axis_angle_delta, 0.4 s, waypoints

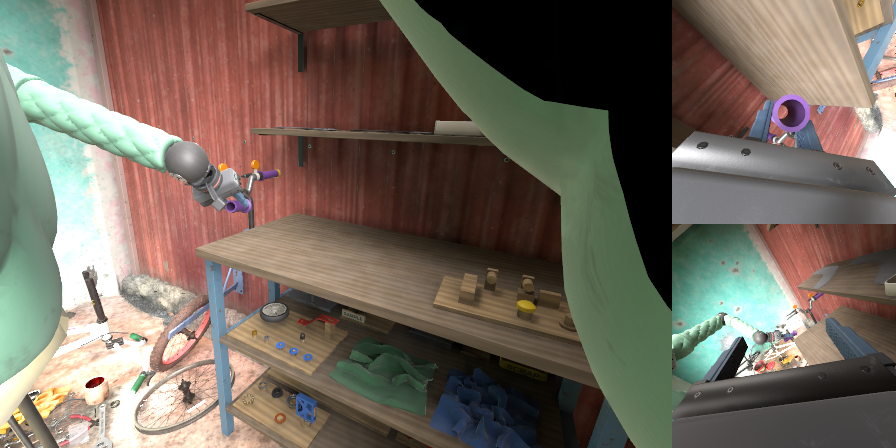R 740 -53 1305, 3 100 -7, 94 -5 -33, 110. L 618 492 967, 73 27 -63, -61 67 -42, 30. Base. Camera 153 -271 1183, 72 63 -29, 66 -75 3

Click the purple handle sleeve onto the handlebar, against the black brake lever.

right position: 0.0 0.0 0.0; rotation: 0.87 -0.49 0.09 0.1
left position: -5.3 15.6 0.9; rotation: 0.72 -0.05 -0.69 24.7; gripper: 0.0
